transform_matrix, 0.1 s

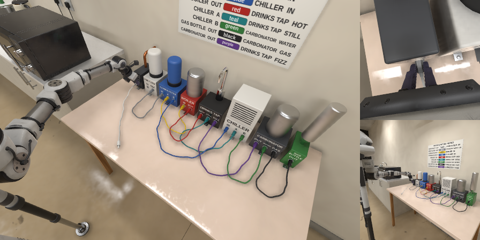R 988 232 58, 44 0 -90, 0 -100 0, 18. Base. Camera 336 -554 829, 55 35 -76, 57 -82 3
matrix: 0.900 0.000 0.435 0.988 0.001 -1.000 -0.003 0.232 0.435 0.004 -0.900 0.058; gripper: 0.018
base: 0.000 0.000 0.000

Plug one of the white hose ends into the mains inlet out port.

matrix: 0.891 -0.001 0.454 0.988 0.001 -1.000 -0.004 0.231 0.454 0.004 -0.891 0.058; gripper: 0.000
